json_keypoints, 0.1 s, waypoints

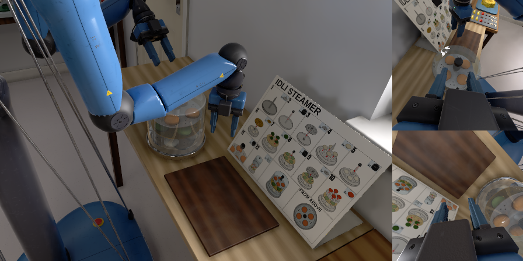R 451 -192 171, 0 0 -100, -74 67 0, 48. L 381 75 282, 13 -76 -64, -99 -17 0, 46. Base. Camera 16 -785 744, 39 68 -63, 88 -47 5
{"right": {"points": [451.4, -191.6, 290.8, 475.9, -215.1, 170.9, 425.8, -169.4, 170.8]}, "left": {"points": [365.3, 165.8, 359.4, 348.4, 69.5, 282.4, 413.4, 80.8, 282.3]}, "base": [0.0, 0.0, 0.000]}

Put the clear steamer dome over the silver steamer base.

{"done": true}
